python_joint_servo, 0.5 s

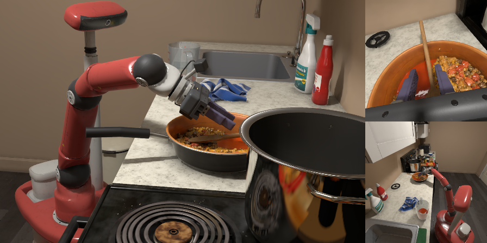R joints 10 20 14 53 36 63 133, 679 124 993, 61 61 -51, 71 -71 0, 35. Torso joints 190. Camera 1326 -572 1360, -71 60 -37, 64 77 3
arm.servo_j([0.175, 0.350, 0.247, 0.925, 0.629, 1.107, 2.325])
arm.gripper.move(0.035)
torso.move(0.190)

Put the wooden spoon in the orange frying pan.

arm.servo_j([0.228, 0.187, 0.223, 0.951, 0.639, 1.287, 2.380])
arm.gripper.move(0.086)
